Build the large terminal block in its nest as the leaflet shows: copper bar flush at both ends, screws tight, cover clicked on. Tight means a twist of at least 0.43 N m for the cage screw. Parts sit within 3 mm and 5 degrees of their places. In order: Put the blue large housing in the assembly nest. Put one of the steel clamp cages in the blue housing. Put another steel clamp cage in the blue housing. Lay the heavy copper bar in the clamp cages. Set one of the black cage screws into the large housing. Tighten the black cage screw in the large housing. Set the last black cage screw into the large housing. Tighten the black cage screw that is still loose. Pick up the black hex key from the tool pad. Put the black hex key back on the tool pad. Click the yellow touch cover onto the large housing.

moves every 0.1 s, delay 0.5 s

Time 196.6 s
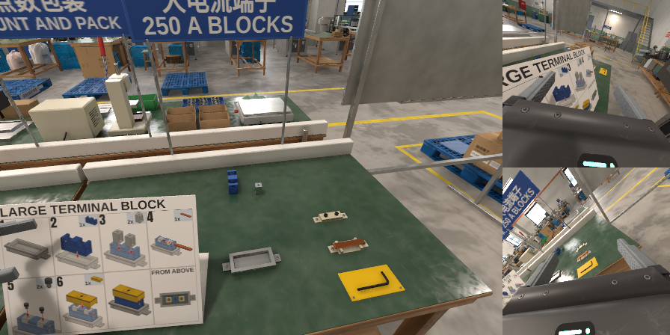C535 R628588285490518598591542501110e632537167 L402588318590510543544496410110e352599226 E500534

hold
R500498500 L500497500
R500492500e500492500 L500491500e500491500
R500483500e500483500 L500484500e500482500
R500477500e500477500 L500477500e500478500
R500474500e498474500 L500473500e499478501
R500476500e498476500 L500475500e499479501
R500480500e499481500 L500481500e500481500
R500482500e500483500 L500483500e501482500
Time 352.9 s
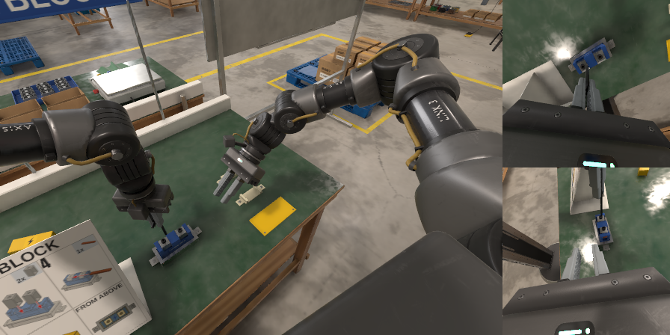C546 R481628346442564450435500576022e574548358 L445632332500600500600500491005e408539291 E471546

hold
hold
hold
hold
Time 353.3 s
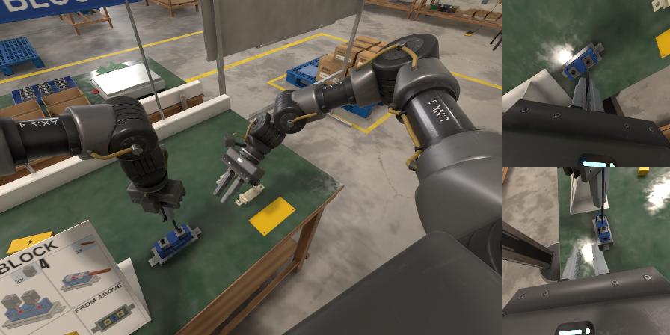C546 R481628346442564450435500576022e574548358 L449633334500600500599500485005e411540292 E471546

hold
L500504504499499500500
L501508506499498500500
L502509504
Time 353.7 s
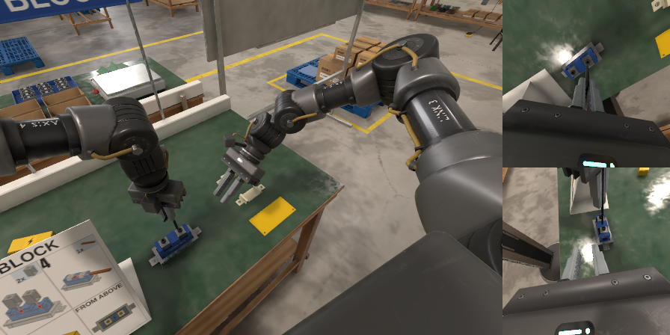C546 R481628346442564450435500576022e574548358 L449633334500600501599500485005e411540292 E471546

L501506502
L499505500
L499504499
L500504500
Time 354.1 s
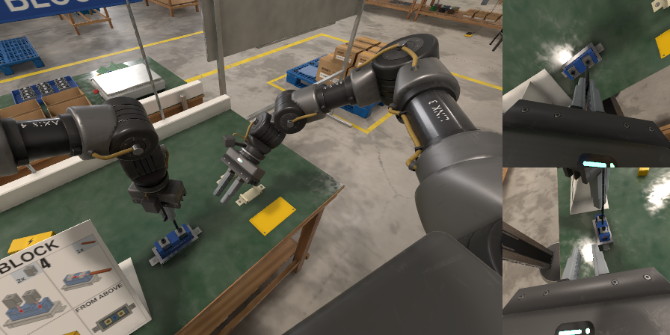C546 R481628346442564450435500576022e574548358 L449634336500600500599499486005e413542293 E471546

L500504500
L500503500
hold
hold
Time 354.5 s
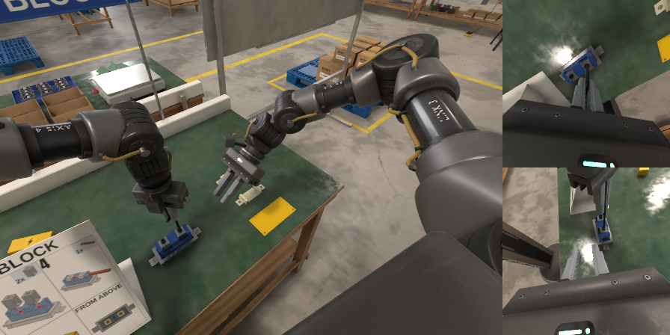C546 R481628346442564450435500576022e574548358 L450637336500600500599500487005e413543293 E471546

L500500500500506500500
L499500500500511500500
L499500501500513500500
L499500501500513500500
